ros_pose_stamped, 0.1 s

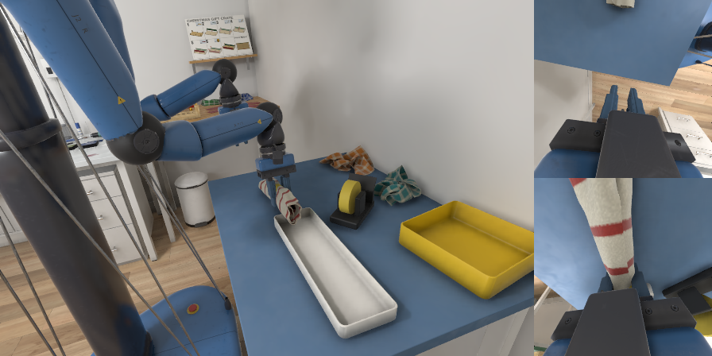R 433 -67 29, 1 -21 -98, 100 6 0, 28. L 379 203 131, 8 0 -100, -100 -3 -8, 21. Base. Camera 275 -688 397, 18 89 -42, 97 -24 -10
right_pose: {position: {x: 0.4333, y: -0.0669, z: 0.0292}, orientation: {x: 0.681, y: 0.725, z: -0.071, w: 0.077}}
right_gripper: {position: 0.0280}
left_pose: {position: {x: 0.3794, y: 0.2033, z: 0.1312}, orientation: {x: -0.719, y: 0.694, z: -0.028, w: 0.030}}
left_gripper: {position: 0.0205}
base: {forward: 0.0000, left: 0.0000, turn_left: 0.000}

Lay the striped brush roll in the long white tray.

right_pose: {position: {x: 0.4336, y: -0.0665, z: 0.0302}, orientation: {x: 0.681, y: 0.724, z: -0.071, w: 0.078}}
right_gripper: {position: 0.0187}
left_pose: {position: {x: 0.3794, y: 0.2031, z: 0.1312}, orientation: {x: -0.719, y: 0.694, z: -0.028, w: 0.030}}
